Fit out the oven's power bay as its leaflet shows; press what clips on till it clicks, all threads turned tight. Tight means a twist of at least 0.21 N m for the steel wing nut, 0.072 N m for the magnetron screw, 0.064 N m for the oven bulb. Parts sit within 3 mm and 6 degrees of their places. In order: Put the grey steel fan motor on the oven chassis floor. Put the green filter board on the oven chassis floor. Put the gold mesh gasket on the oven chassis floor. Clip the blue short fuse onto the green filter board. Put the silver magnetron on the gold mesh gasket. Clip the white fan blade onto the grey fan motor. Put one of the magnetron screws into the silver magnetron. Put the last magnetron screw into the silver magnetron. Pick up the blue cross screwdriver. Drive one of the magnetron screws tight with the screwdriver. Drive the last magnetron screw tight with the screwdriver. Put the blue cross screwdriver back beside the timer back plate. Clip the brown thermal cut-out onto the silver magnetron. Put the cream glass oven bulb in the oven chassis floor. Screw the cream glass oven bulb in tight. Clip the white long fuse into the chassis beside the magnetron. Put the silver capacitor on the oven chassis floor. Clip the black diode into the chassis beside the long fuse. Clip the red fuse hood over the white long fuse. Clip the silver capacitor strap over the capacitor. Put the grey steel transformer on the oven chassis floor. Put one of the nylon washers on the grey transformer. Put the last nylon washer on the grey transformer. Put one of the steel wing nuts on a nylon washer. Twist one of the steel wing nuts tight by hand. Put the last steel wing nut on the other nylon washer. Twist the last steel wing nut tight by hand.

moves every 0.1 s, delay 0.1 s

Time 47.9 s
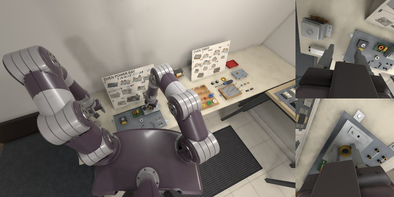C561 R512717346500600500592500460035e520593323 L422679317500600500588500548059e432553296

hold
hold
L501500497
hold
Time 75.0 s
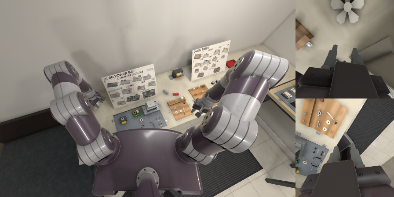C561 R586677317500600500588500453032e574554292 L404705347501600500540500592041e421583316

L453510515501489501500
L459511511501491501500
L469511505501494501500
L480510501501496501500
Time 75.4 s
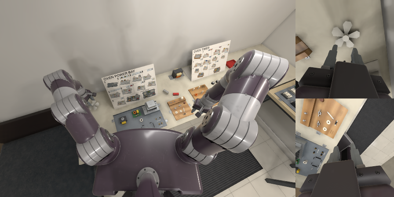C561 R586677317500600500588500453032e574554292 L385709353501600500526500596041e411594316

L491505499
hold
hold
R501501498
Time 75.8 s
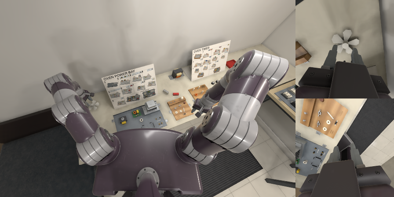C561 R586677317500600500588500453032e574554292 L381711354500600500524500597041e409599315

L501500498500500500500
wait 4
L501500499
hold
hold
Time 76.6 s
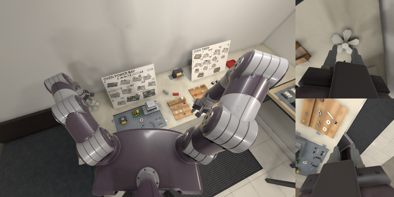C561 R586677317500600500588500453032e574554292 L381711354500600500524500597041e409599315

hold
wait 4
L503506498
L505514498
L505518499500501500500
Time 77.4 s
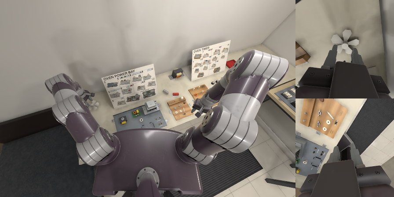C561 R586677317500600500588500453032e574554292 L382713354500600500524500597041e409600315

L504518499
L503516498
L502513497
L501509498
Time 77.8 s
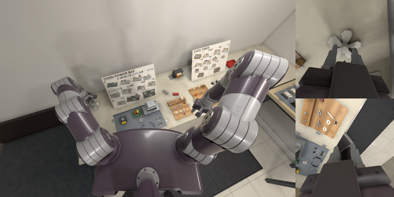C561 R586677317500600500588500453032e574554292 L383720354500600500525500597041e409607316

L501507498
L501504498
hold
hold
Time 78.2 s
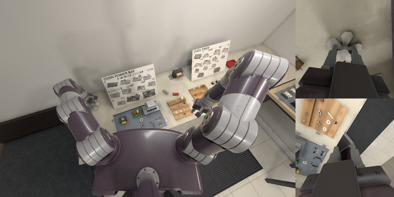C561 R586677317500600500588500453032e574554292 L383723354500600500525500597041e409610317

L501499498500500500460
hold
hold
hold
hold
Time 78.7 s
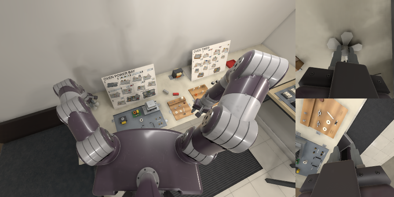C561 R586677317500600500588500453032e574554292 L383723354500600500525500597020e409610317

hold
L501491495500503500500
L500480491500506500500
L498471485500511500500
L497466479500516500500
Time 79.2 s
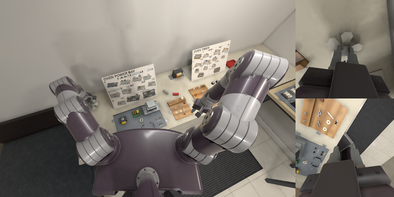C561 R586677317500600500588500453032e574554292 L382717352500600500531500595021e409605316

L496464478500518500500
L497466479499517500500
L497473483499513500500
L498482488499509499500
